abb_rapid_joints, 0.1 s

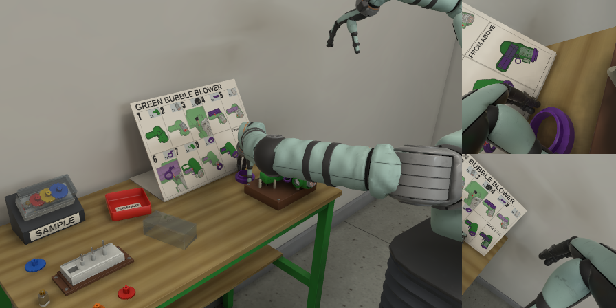R joints 141 52 -91 82 -111 99 -151, 553 -71 430, 0 0 -100, 100 0 0, 81, tips 13 -10 103, 18 89 104, 3 90 105. L joints 85 41 -79 58 90 -47 31, 706 143 18, 0 0 -100, -92 39 0, 78, tips 12 6 104, 18 -85 106, 3 -84 106. Torso joints 189. Base. Camera -264 932 674, 72 -54 -43, -59 -81 2
T_ROB_R: MoveAbsJ [141.3,52.5,-90.5,81.9,-111.3,99.0,-151.2], vmax, fine, tool0;
T_ROB_R: g_MoveTo 80.6;
T_ROB_R: Set_thumb [12.7,-10.4,103.3];
T_ROB_R: Set_index [17.8,89.0,104.3];
T_ROB_R: Set_middle [3.4,89.6,105.3];
T_ROB_L: MoveAbsJ [85.2,40.5,-79.1,58.3,90.1,-47.0,30.8], vmax, fine, tool0;
T_ROB_L: g_MoveTo 78.0;
T_ROB_L: Set_thumb [12.3,6.4,104.4];
T_ROB_L: Set_index [17.5,-84.6,105.7];
T_ROB_L: Set_middle [3.2,-84.0,105.6];
Set_torso [188.7];
Set_base [0.0,0.0,0.0];

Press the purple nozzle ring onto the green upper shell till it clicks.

T_ROB_R: Set_thumb [12.6,-10.3,103.3];
T_ROB_L: MoveAbsJ [84.8,40.4,-79.2,58.3,89.6,-46.5,30.8], vmax, fine, tool0;
T_ROB_L: g_MoveTo 77.7;
T_ROB_L: Set_middle [3.3,-84.2,105.6];
Set_base [0.0,-0.1,0.0];
